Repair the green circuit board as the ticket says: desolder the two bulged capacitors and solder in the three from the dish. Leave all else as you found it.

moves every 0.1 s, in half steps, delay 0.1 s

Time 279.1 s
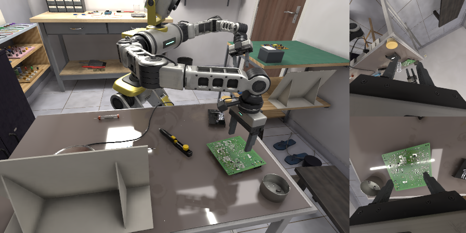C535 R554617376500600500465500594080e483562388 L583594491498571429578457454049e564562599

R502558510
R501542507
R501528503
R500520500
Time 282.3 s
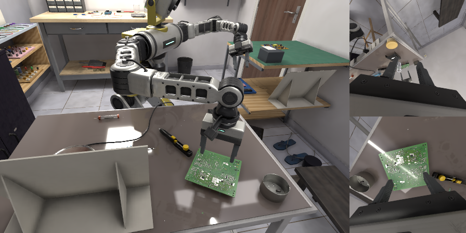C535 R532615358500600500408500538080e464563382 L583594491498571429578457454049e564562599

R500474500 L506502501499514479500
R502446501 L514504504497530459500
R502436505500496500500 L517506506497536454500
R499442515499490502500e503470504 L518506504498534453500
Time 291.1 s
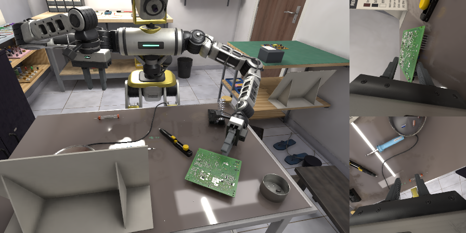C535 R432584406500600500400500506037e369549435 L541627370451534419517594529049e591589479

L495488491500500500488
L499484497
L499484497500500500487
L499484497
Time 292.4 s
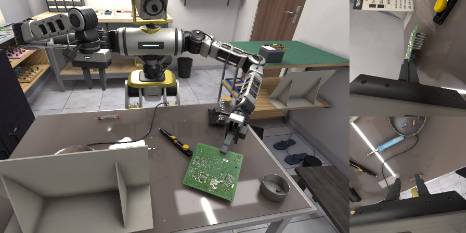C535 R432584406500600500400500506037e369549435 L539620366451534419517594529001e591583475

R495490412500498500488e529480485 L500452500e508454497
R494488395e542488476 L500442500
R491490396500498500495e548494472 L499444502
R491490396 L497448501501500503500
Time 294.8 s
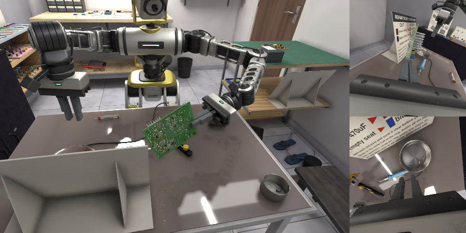C535 R428587364500600500400500503017e390549423 L510594370415522453449486585001e586574462

L467494504545506530500
L467494504546508528500
L467494504546506528500
L466494506547506527500
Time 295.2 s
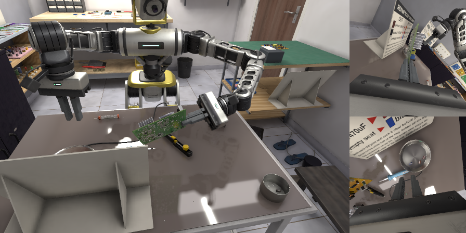C535 R428587364500600500400500503017e390549424 L502593371408517464461446574001e582574457

L468496507550508526500
L469494505551510524500
L469494505549510523500
L467494504550510521500
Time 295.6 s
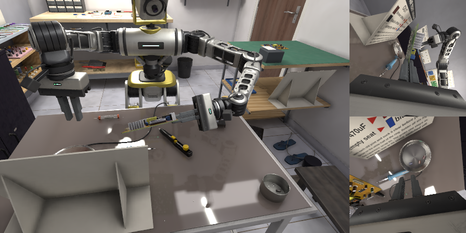C535 R428587364500600500400500503017e390549424 L495592373404511475477416549001e577574452

L469494505550512521500e473496477
L469492505550512521500
L471492506548510520500
L481496502529506514500
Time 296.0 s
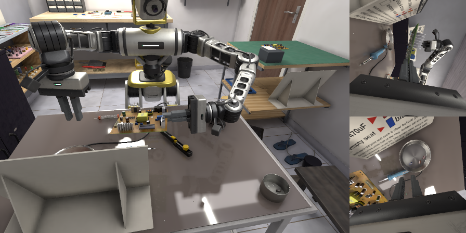C535 R428587364500600500400500503017e390549424 L488591374401504486495401514001e571574446

hold
L500498500
L499498502500500500500
hold
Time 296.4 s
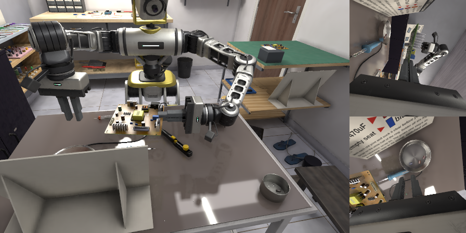C535 R428587364500600500400500503017e390549424 L486590374401500489500400500001e569575445

L500500500
hold
hold
B500500502
B500500508
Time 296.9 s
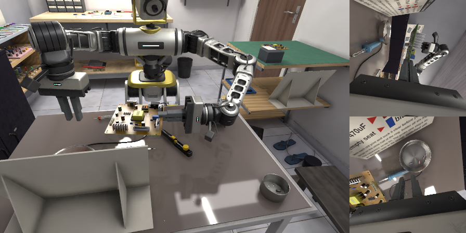C535 R428587364500600500400500503017e390549424 L486590374401500489500400500001e569575445

B500500516
B500500525
R502500501 L503498499 B500500534
B500500542
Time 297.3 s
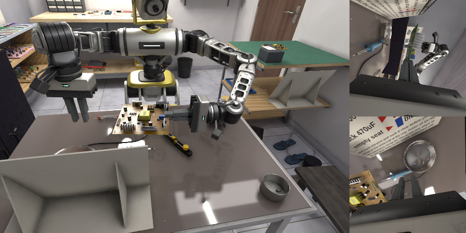C535 R435588363500600500400500499017e394549420 L492591375401500485500400500001e572575450

R502500501 L502498501 B500500548
R502500501 B500500555
B500500561
L502500501 B500500566
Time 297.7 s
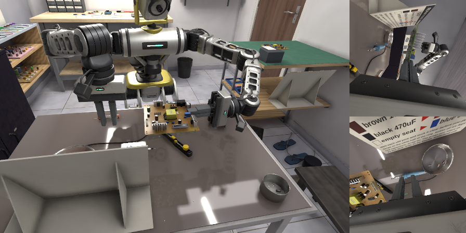C535 R457588360500600500401500484017e409549410 L512590380405500470500400500001e580574466

B500500571
B500500575
R502500501 B500500577
B500500579
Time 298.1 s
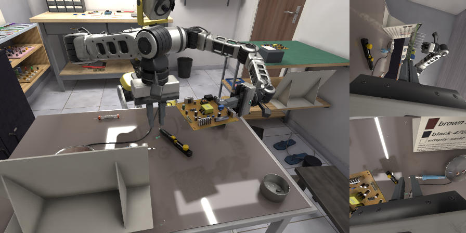C535 R491588361500600500407500463017e432549400 L539591393413500450500400500001e587575491

B500500580
B500500580
R500498500500498500500 B500500579
L500498500 B500500578
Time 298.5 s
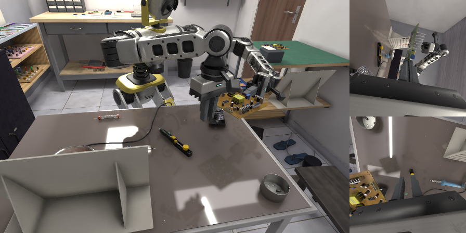C535 R522588369500600500417500444017e460549394 L563591411426500433500400500001e588575521

R500500500 B500500575
B500500571
B500500566
B500500561
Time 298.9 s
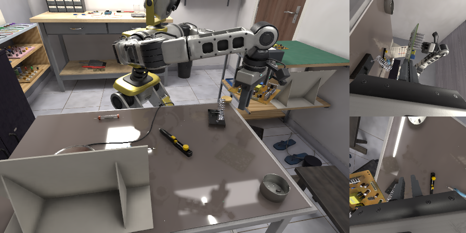C535 R557588388500600500436500424017e488549396 L585591439446500416500400500001e583575548

B500500555
R498500499 L498498499 B500500549
B500500542
B500500534
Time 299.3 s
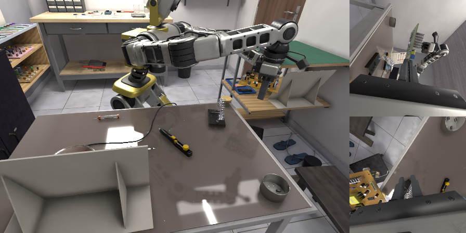C535 R577588406500600500450500414017e507549401 L596590461462500408500400500001e574575568

B500500525
R499500497 L499500497 B500500517
R497500496500502500500 B500500509
L499500497
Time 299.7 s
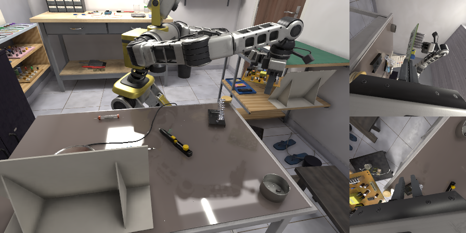C535 R585588415500600500457500410017e516549404 L599590472469500405500400500001e569575576

hold
hold
hold
L457508484
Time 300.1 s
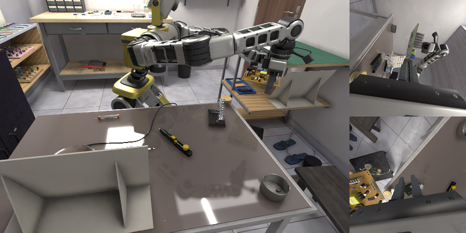C535 R585588415500600500457500410017e516549404 L599591472470500405500400500001e569575576

L413516468
L396516462500502500500
L401516462
L415518456497502501500
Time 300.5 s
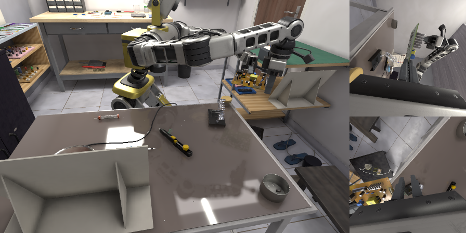C535 R585588415500600500457500410017e516549404 L584593466470500405500400500001e568577580

L432518448
L455518435500502500500
L478518425500504500500
L502518415e511512410
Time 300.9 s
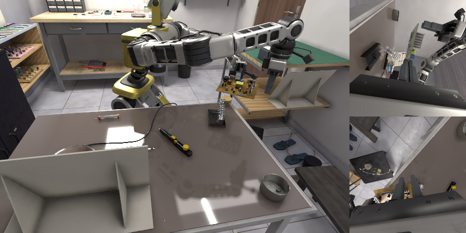C535 R585588415500600500457500410017e516549404 L569598455469500405500400500001e568582575

L520520406
L529518401
L528518407
L518510442500500500500
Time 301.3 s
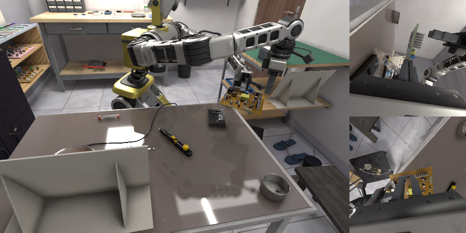C535 R585588415500600500457500410017e516549404 L572602434467500406500400500001e569585553

hold
hold
hold
hold
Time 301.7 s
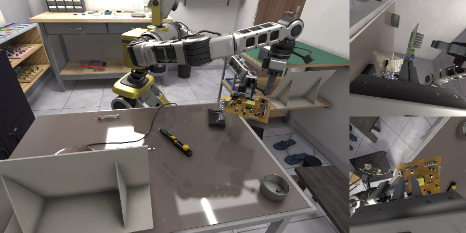C535 R585588415500600500457500410017e516549404 L574603427467500406500400500001e567586544

hold
R490522493500502500500
R480544486
R482546487500502500500
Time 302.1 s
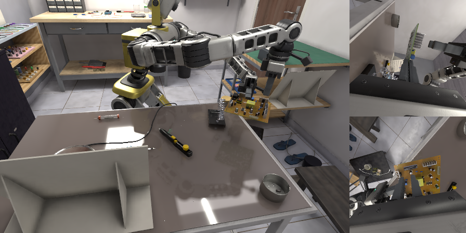C535 R584591414500600500456500410017e515550403 L574603427467500406500400500001e567585544

R489536495500502500500
R496530498
R498526499
R500516500
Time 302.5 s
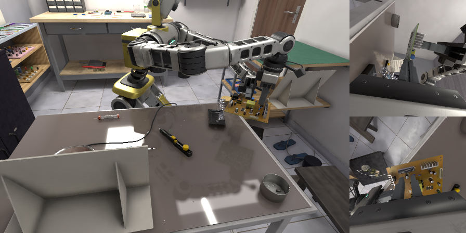C535 R582599413500600500455500411017e512554399 L574603427467500406500400500001e567585544

hold
R500500500
R500500500500500500483
hold
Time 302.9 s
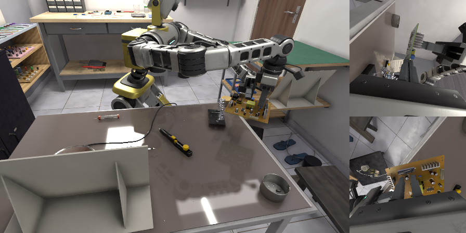C535 R582600413500600500455500411017e512555399 L574603427467501406500400499001e567585544

hold
L500498500
R498500499
R498494499
R500490500
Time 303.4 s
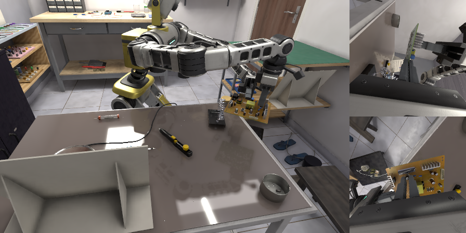C535 R582600413500600500455500411008e512555398 L574603427467501406500400499001e567585544

R500486500 L502500501497500501500
R500486500
R500476500
R501466503
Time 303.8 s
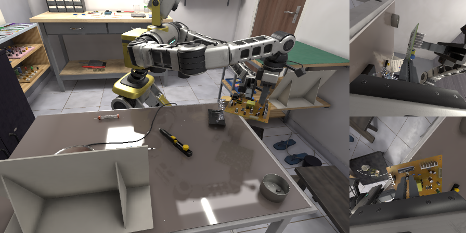C535 R582597413500600500455500411008e512554399 L574603427467500406500400500001e567586544

R501460503
R500464500
R499478497
hold
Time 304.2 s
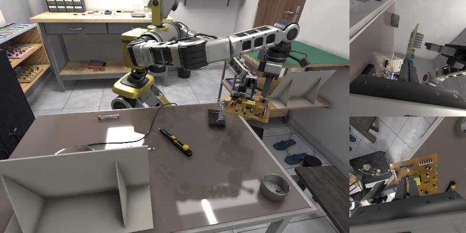C535 R582589413500600500455500411008e513550400 L574603427467500406500400500001e567586544

R500500500
hold
R499500493
R495502454494500493500
R491504410486500487500
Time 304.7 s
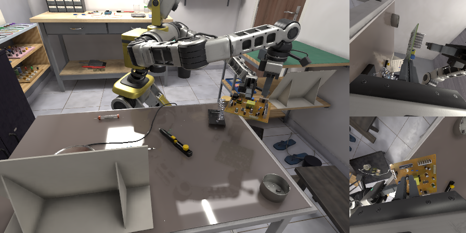C535 R582589411500600499455500411008e513550400 L574603427467500406500400500001e567586544

R489506391484500486500
R489504391484500486500
R489504391483500485500
R489504391483500485500
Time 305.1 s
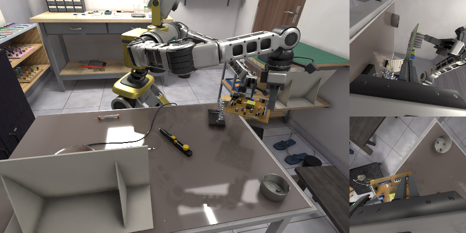C535 R579590388511599488455494411008e504551393 L574603427467500406500400500001e567586544

R489504391483500485500
R489504391483500485500
R489504391483500485500
R490504394484502486500
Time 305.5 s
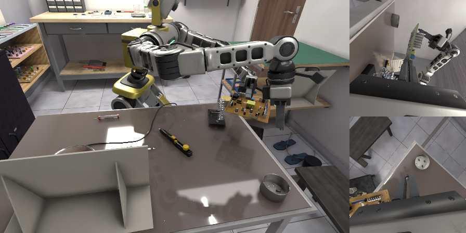C535 R576591363522594475454487412008e495554388 L574603427467500406500400500001e567586544

R490514407486500487500
R492528423487500490500
R495548449490500493500
R497568474495500496500e486520491
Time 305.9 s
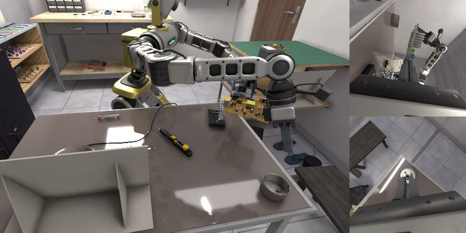C535 R574596344529589466452483414008e491557385 L574603427467500406500400500001e567586544

R500582491
R500580500
R499552502
hold
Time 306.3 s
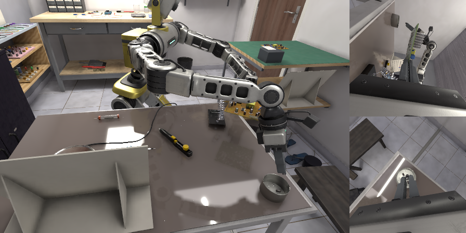C535 R574613342530589465452482414008e489563384 L574603427467500406500400500001e567586544

hold
hold
R503524499
R504550500
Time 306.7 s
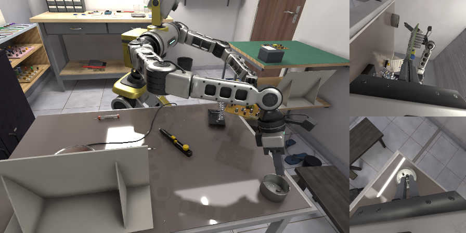C535 R574614342531588465452482414008e488563384 L574603427467500406500400500001e567586544

R504558500
R504550502
R502542501
R500534500498500499510
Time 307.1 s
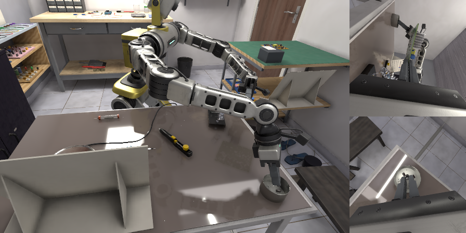C535 R575625342530589465452482414008e490568384 L574603427467500406500400500001e567586544

R500518500500500500509
hold
R500498500500500500500
hold
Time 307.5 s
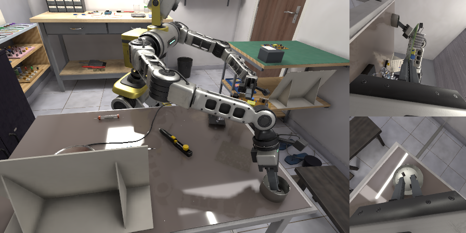C535 R575629342530589465452482414017e491569384 L574603427467500406500400500001e567586544

hold
hold
hold
hold
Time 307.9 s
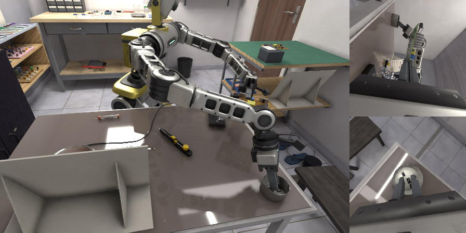C535 R575629342530588465452482414017e490569384 L574603427467500406500400500001e567586544

hold
hold
hold
R500458500
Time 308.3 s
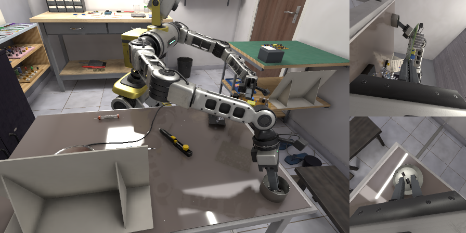C535 R575629342530588465452482414017e490569384 L574603427467500406500400500001e567586544

R500416500
R499398502
R499402502
R501404503
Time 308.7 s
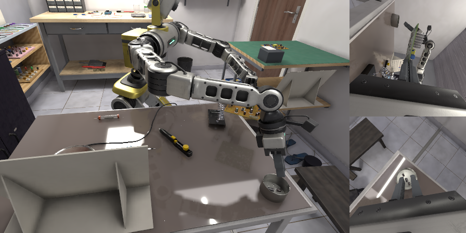C535 R575611342530588464452482414017e489564384 L574603427467500406500400500001e567586544

R501410507499496502500
R499428517499486506500
R496446531499478511500
R496468547500468518500
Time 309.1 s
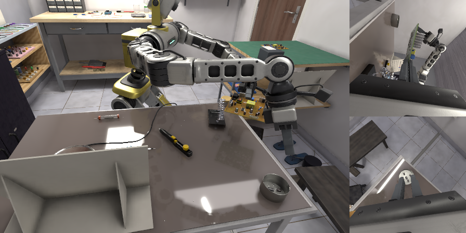C535 R574594345530589466459480411017e490557385 L574603427467500406500400500001e567586544

R496484560501458522500e504482506
R495496568500452524500e500484504
R491500571500450524500
R491502571500448524500
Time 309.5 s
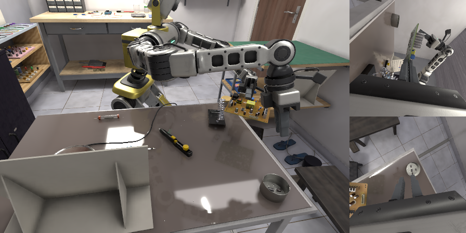C535 R573590359524594475494476403017e491554386 L574603427467500406500400500001e567586544

R493502572501448522500
R493502572503448521500
R491502571504448520500
R493502572505448518500
